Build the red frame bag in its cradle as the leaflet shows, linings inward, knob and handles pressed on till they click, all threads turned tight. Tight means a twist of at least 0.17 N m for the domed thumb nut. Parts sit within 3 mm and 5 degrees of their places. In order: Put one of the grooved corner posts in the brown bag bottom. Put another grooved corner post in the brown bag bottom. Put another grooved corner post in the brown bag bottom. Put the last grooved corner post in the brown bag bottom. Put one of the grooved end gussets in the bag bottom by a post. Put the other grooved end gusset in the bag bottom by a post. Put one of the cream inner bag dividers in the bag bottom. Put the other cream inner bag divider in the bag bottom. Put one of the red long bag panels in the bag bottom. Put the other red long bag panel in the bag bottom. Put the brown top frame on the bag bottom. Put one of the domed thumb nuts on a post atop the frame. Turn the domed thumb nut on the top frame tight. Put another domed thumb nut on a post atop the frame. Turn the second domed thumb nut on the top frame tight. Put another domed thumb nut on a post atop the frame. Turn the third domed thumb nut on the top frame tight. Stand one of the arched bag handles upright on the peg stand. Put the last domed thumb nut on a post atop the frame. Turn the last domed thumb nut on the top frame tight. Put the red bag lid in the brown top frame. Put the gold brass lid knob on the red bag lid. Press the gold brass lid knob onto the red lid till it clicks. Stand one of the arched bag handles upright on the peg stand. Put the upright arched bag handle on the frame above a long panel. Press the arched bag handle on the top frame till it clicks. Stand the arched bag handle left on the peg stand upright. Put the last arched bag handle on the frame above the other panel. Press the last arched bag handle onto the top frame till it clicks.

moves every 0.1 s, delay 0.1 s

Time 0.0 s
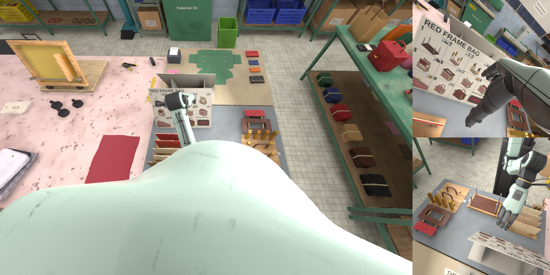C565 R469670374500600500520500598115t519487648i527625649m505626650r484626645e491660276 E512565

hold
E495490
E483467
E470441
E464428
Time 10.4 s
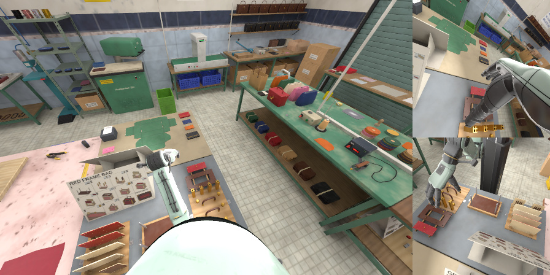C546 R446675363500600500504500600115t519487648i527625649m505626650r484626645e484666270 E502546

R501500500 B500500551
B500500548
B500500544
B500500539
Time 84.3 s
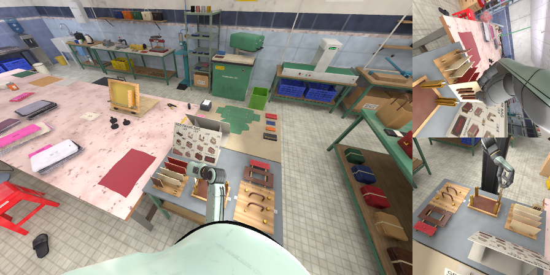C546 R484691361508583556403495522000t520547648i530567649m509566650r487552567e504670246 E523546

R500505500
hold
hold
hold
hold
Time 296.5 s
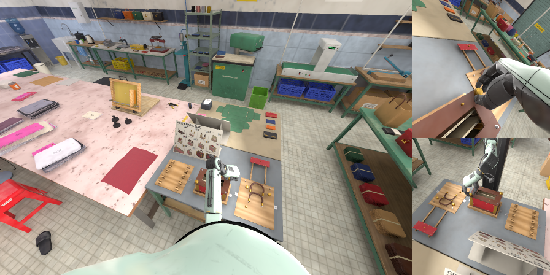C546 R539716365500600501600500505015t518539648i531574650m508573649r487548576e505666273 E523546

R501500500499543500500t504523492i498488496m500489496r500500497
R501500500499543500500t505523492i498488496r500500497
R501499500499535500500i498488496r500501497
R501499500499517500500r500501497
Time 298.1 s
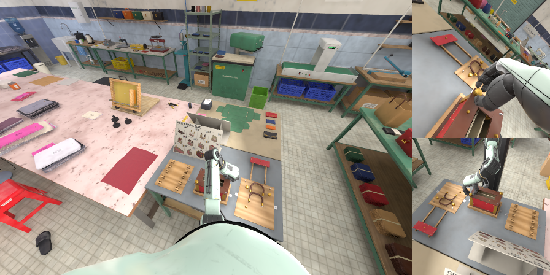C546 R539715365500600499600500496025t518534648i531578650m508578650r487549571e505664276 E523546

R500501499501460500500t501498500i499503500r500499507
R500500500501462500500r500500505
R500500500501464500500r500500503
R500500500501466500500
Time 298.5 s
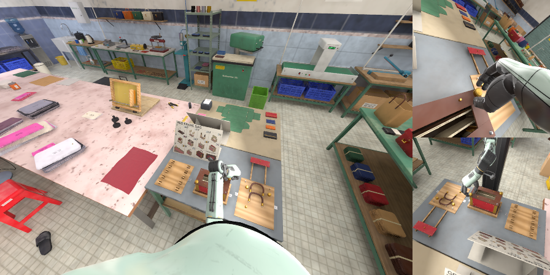C546 R539715364500600499585500552030t519532648i531581650m508581650r487548578e505669260 E523546

R500500500501469500500
R500500500501471500500
R500500500501472501500
R500500500501474501500
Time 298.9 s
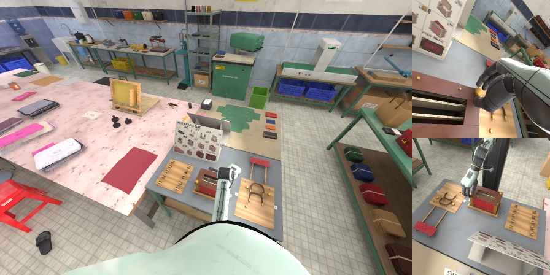C546 R539715364500600499553500585030t519532648i530581650m508581650r487548579e506670254 E523546

R500500500501484500500
hold
hold
hold
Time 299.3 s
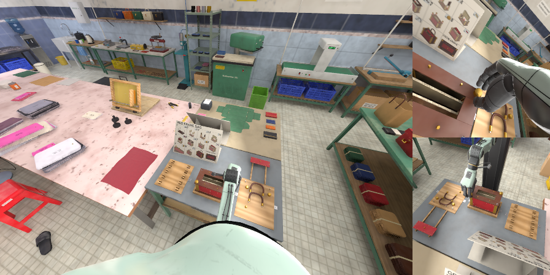C546 R539715364501600500541499591030t519532648i530581650m508581650r487548579e506670253 E523546

hold
hold
R500500499
hold
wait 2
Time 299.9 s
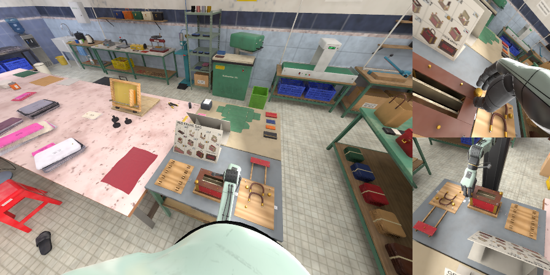C546 R539715364501600500541499591030t519532648i530581650m508581650r487548579e506670253 E523546

R500502500t501502501i500497500m500496500
R500503500t501506501i500495500m500495500
R500502500500502500500t500504500m500495500
R500500500500503500500t500505500i500495500m500495500
R500500500500503500500t500501500i500499500m500499500
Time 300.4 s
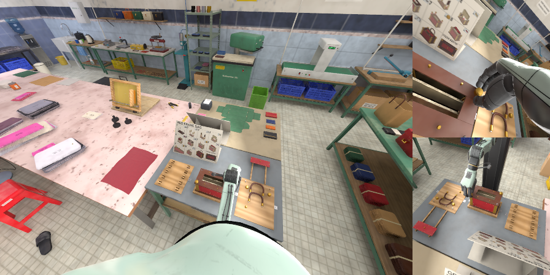C546 R539715364500600500543499590022t519536649i531577650m508576650r487548579e506670253 E523546

R500500500500506500500t501507498i500497499m500497498r500500499
R499500500500516500500t501515496i499494498m500494497r500500497
R499500499500525500500t502523492i498489496m499489495r500500496
R500500500500528500500t503522492i498489496m499489495
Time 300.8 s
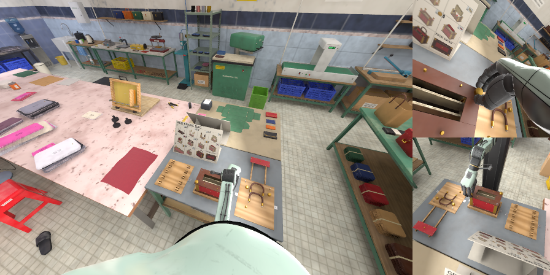C546 R538716364500600500558500581016t519540648i531575650m508575649r487548577e506670254 E523546

R500500501500529500500t504522492i498487496m499488495r500500497
R501499500500532500500r500500497
R501499500500534500500r500500497
R501499500499535499500r500501497
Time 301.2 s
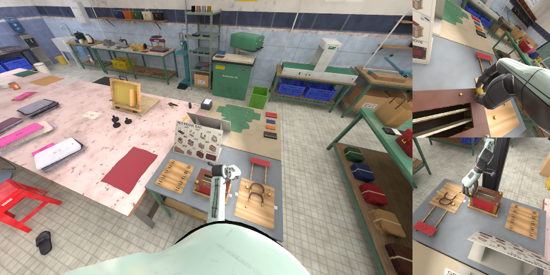C546 R538716364500600501589500546014t518541648i531574650m507573649r487549573e505668262 E523546

R501499500499538500500m500490496r500501497
R501499500499541500500
R501499500499542500500t505522492r500501497
R501499499499542500500
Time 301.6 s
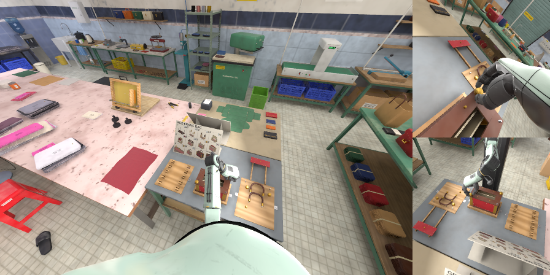C546 R538716364500600501599500488014t517540648i531574650m508573649r487549570e505663280 E523546

R501499499499540500500
R501499498499526500500t508522492r500502499
R501499498499510501500
hold
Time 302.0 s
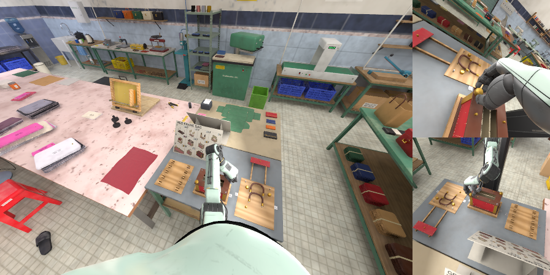C546 R538716364501600500583499445014t515540648i531573649m508573649r487551568e506657291 E523546

Rt510522493
Rt508518494i498492497m500493497
R501498498t502507498i499497499m500497499
R501497499500498500500t499500500i500501500m500501500
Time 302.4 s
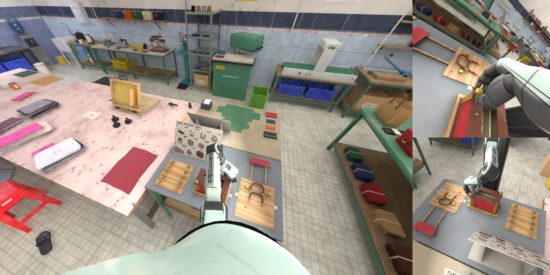C546 R538715364501600500583499444015t517539648i531574649m508573649r487552568e506657292 E523546

R501497499500496500500t499500500
R500498499500492501500t500500499i500501500m500502500
R500500499500480501500t500500499i500501500
R500501500500466500500t500498500i500503500m500503500
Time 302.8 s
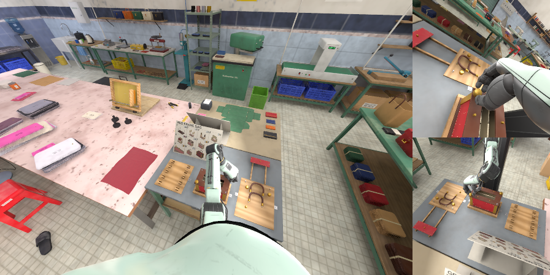C546 R539715365500600500588500453018t516538648i531575650m508574649r487552568e505660288 E523546

R500501499500459500500t501494500i500505500m500505500r500499503
R500501498501457500500t502494501m500505500r500498506
R500500499501459500500t503496501m500504501r500499506
R500500500501461500500r500499507
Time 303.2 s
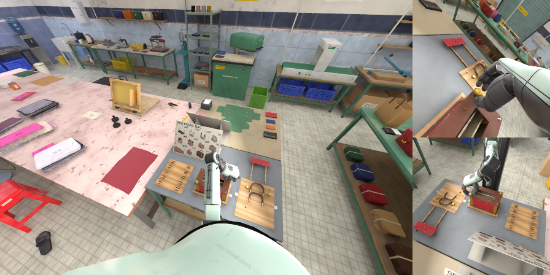C546 R539715364500600499599500512028t517532648i531580650m508579649r487550572e505667269 E523546

R500501500501464500500r500499506
R499500500501478500500i499501500r500498505
hold
R500500500501499500500
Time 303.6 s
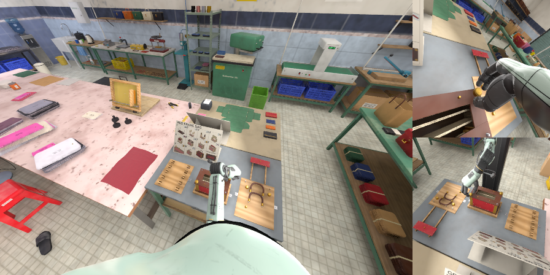C546 R538714364500600500586500551030t519531649i531580650m508580650r487549579e505669260 E523546

hold
R500501500t501502500i500499500m500498500
R500502500t501506500i500496500m500495500
R500502500500501500500i500492500m500495500
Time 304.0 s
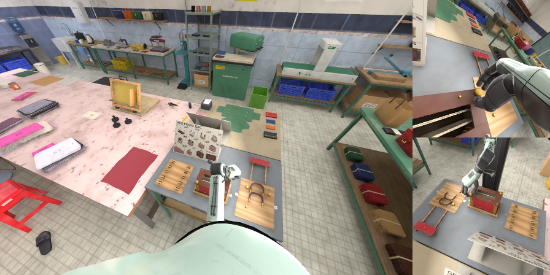C546 R539715364500600500586500551029t519532649i530580650m508579650r487548579e505669260 E523546

R500501500500502500500t500505500i500496500m500495500
R500501500500502500500t500504500i500496500m500495500
R499501500500504500500t500503499i500499499m500498499
R499500500500507500500t501510497i499495499m500496498r500500498
